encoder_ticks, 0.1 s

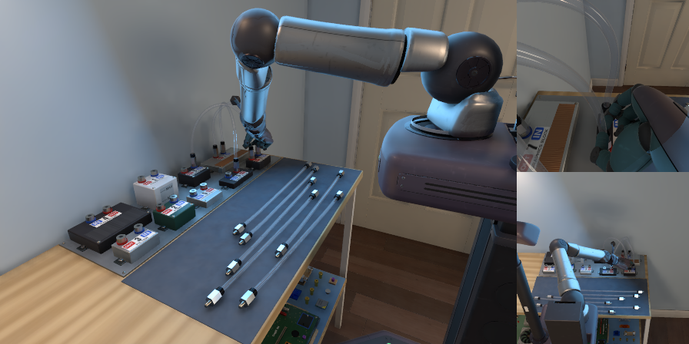R joints -20 81 -52 84 11 9 120, 643 -262 77, 57 -15 -81, -25 -97 0, 0, tips 19 36 104, 19 55 106, 7 45 63, -10 42 56, -22 42 51. Torso joints 754. Base. Camera 85 650 451, 46 -79 -40, -87 -49 -3
1826,2968,1461,3008,2172,2148,3416,0,19,36,104,19,55,106,7,45,63,-10,42,56,-22,42,51,754,0,0,2048

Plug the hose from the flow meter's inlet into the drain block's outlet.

1825,2958,1462,3013,2171,2152,3410,0,21,60,90,25,31,89,7,44,63,-10,42,56,-21,41,52,754,0,0,2048
